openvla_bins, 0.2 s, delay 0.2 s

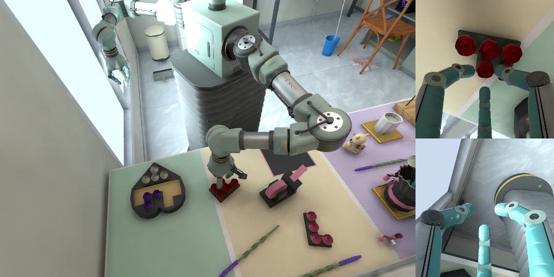R -429 -293 1081, 5 62 78, 99 -16 6, 34, tips 0 -25 147, 22 13 146, -22 12 146. L 52 151 808, 6 62 78, -17 78 -60, 34, tips 0 25 146, 21 -13 147, -22 -13 146. Base. Camera 791, -6 -62 -78

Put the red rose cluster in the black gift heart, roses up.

128 128 128 128 128 128 62 128 128 128 128 128 128 128 128 128 129 130 131 128 128 128 62 128 128 128 128 128 128 128 128 128 128 128 128
